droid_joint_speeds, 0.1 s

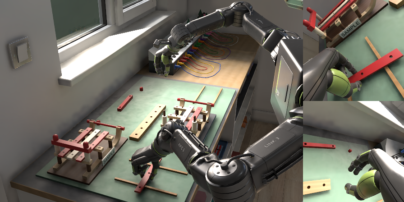R joints 120 61 -123 104 -116 81 -86, 513 -398 186, 0 0 -100, 65 -76 0, 27, tips 15 26 124, 24 68 125, 6 68 125, -10 40 66, -21 39 60. L joints 71 40 -89 104 41 -61 62, 517 109 26, -1 0 -100, -97 25 1, 8, tips 15 -29 124, 15 -60 125, 6 -44 73, -10 -40 65, -21 -39 59. Torso joints 335. Base. Camera 367 988 763, 13 -88 -46, -99 -13 -2

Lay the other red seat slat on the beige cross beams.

[0.00, 0.00, 0.00, 0.00, 0.00, 0.00, 0.00, 0.72, 0.000, 0.000, 0.000, 0.000, 0.000, 0.000, 0.000, 0.000, 0.000, 0.000, 0.000, 0.000, 0.000, 0.000, 0.000, 0.11, 0.03, 0.07, 0.10, 0.14, -0.12, -0.05, 1.00, 0.000, 0.000, 0.000, 0.000, 0.000, 0.000, 0.000, -0.001, -0.011, 0.000, 0.000, 0.000, 0.000, 0.000, 0.000, 0.000, 0.000, 0.000, 0.00]
